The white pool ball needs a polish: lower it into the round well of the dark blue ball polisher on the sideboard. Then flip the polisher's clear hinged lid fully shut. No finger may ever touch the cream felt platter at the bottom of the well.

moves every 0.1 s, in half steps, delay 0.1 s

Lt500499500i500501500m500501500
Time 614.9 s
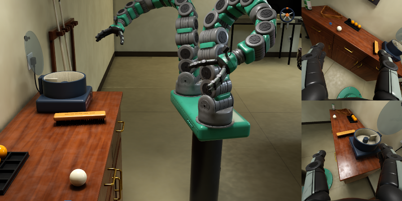C520 R443598762471543415404488527126t500425646i512574647m488574647e522543817 L551598581412541476461468586126t500575645i512426647m488426647e613536652

L485508491t500494500i500506500m500506500
L460522472497500496500t500488500i500512500m500512500
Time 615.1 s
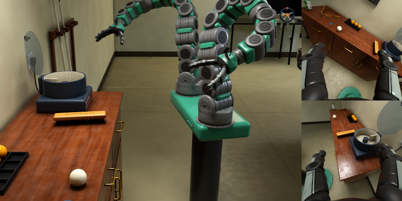C520 R443598762471543415404488527126t500425646i512574647m488574647e522543817 L550598581412541476461468586126t500574646i512427647m488427647e613536652

L438536458496500494500t500488500i500512500m500512500
L425544447494500493500t500490500i500511500m500511500
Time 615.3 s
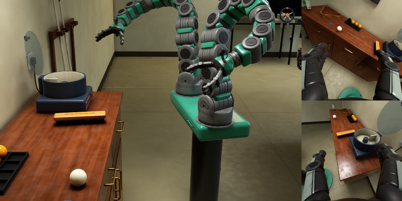C520 R443598762471543415404488527126t500425646i512574647m488574647e522543817 L545601578413542476461469587115t500567646i512435647m488435647e613537649

L419548442493500492500t500493500i500511500m500511500
L414550439491498491500t500495500i500511500m500511500
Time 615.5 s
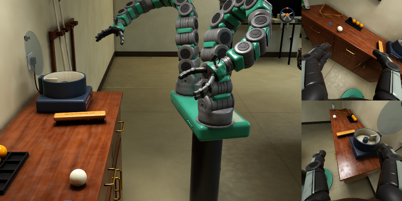C520 R443598762471543415404488527126t500425646i512574647m488574647e522543817 L537606572413544476461471588103t500561646i512441647m488441647e614539641

L413550441491498491500t500495500i500504500m500504500
L414550442492498489500t500494500i500504500m500504500
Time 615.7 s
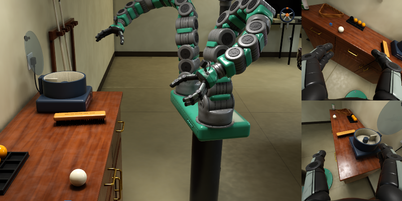C520 R443598762471543415404488527126t500425646i512574647m488574647e522543817 L528611566414545475461475589093t500558646i512448647m488448647e615542631

L414550442492498489500t500495500i500499500m500499500
L414550442492498489500t500495501i500508500m500508500
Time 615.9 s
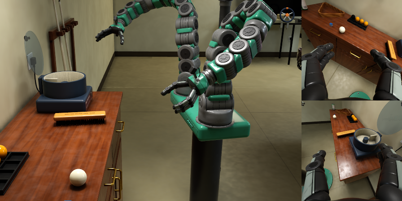C520 R443598762471543415404488527126t500425646i512574647m488574647e522543817 L520616560416548475461478590089t500554646i512448647m488448647e613546620

L413550441491498491500t500501500i500502500m500502500
L413552441491498491500t500499500i500500499m500500499
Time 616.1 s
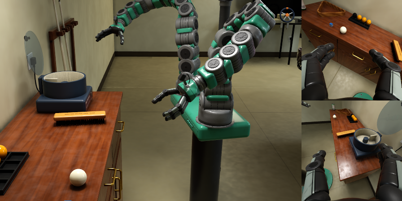C520 R443598762471543415404488527126t500425646i512574647m488574647e522543817 L511621554417550475461482590084t500552646i512451647m488451647e609549609

L414552442489496490500t500487499i500509500m500509500
L414554444489496490500t500498499i500499500m500499500
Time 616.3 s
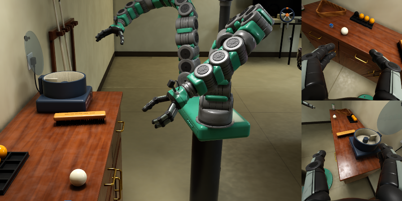C520 R443598762471543415404488527126t500425646i512574647m488574647e522543817 L502626548419552473461486591084t500552646i512451647m488451647e603553599

L413554446491498491500t500495499i500505500m500505500
L414554442491498491500t500505500i500496500m500496500
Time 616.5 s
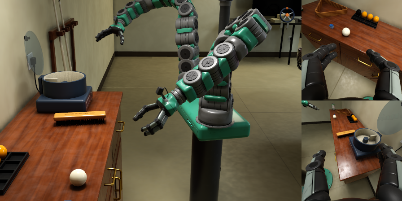C520 R443598762471543415404488527126t500425646i512574647m488574647e522543817 L493632542420554472461490591075t500546646i512454647m488454647e596558590

L414556444491498491500t500503500
L415554445490498493500
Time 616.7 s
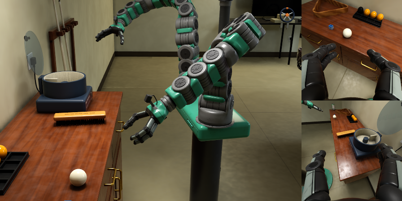C520 R443598762471543415404488527126t500425646i512574647m488574647e522543817 L484637537422556471461493592077t500548646i512454647m488454647e587561582

L414558448492498494500
L415558451492498494500
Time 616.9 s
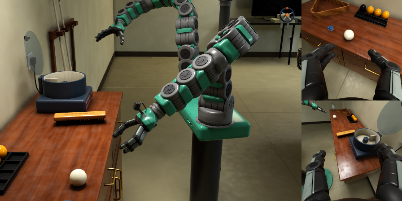C520 R443598762471543415404488527126t500425646i512574647m488574647e522543817 L475643531423557470461496592081t500550646i512452647m488452647e578566576

L424556455
L435548465
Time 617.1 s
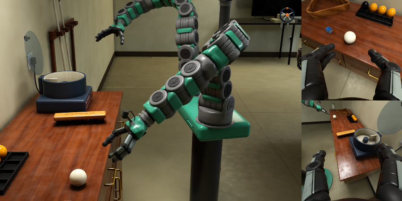C520 R443598762471543415404488527126t500425646i512574647m488574647e522543817 L466649526425558470462499592081t500550646i512452647m488452647e568570570

L456534475
L481518489
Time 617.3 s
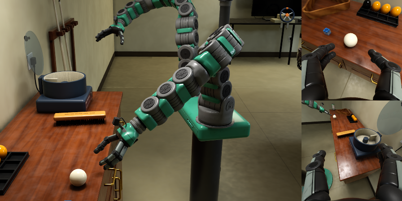C520 R443598762471543415404488527126t500425646i512574647m488574647e522543817 L460654523425558469461499592081t500550646i512452647m488452647e560575567

hold
L501498498
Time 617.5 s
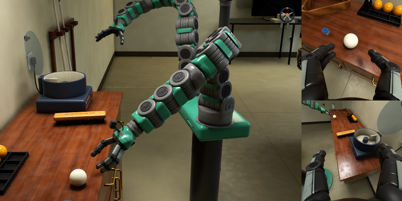C520 R443598762471543415404488527126t500425646i512574647m488574647e522543817 L459655522425558468461499592081t500550646i512452647m488452647e558577566

hold
hold
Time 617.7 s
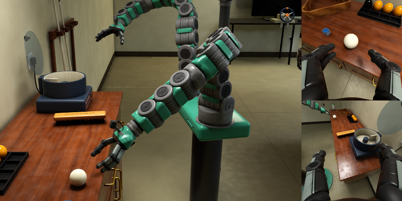C520 R443598762471543415404488527126t500425646i512574647m488574647e522543817 L459655522425558468460500592081t500550646i512452647m488452647e558578566

hold
L501498498
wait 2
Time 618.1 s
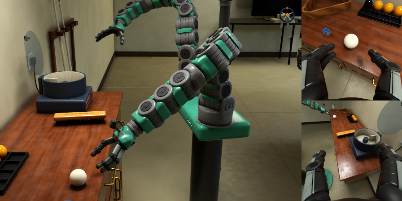C520 R443598762471543415404488527126t500425646i512574647m488574647e522543817 L459655522425557468460500592081t500550646i512452647m488452647e558578566

L496502498
L486512493
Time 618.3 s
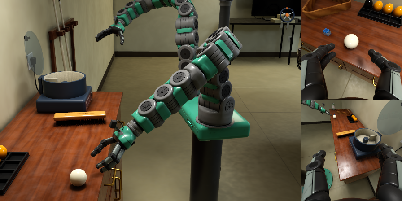C520 R443598762471543415404488527126t500425646i512574647m488574647e522543817 L459654522425557468460500592081t500550646i512452647m488452647e558578566

L471524486
L458534482
